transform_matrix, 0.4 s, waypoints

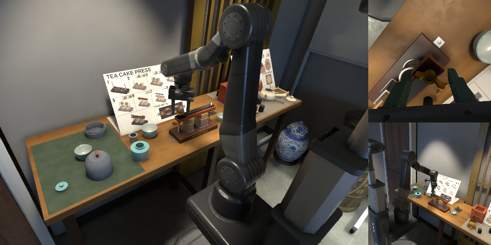R 465 -42 947, 0 0 -100, 66 75 0, 54. Base. Camera -210 476 1472, 64 -52 -56, -59 -81 7
matrix: -0.753 0.658 0.000 0.465 0.658 0.753 -0.002 -0.042 -0.001 -0.001 -1.000 0.947; gripper: 0.054
base: 0.000 0.000 0.000

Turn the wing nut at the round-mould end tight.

matrix: -0.965 -0.262 0.001 0.466 -0.262 0.965 0.000 -0.043 -0.001 -0.001 -1.000 0.947
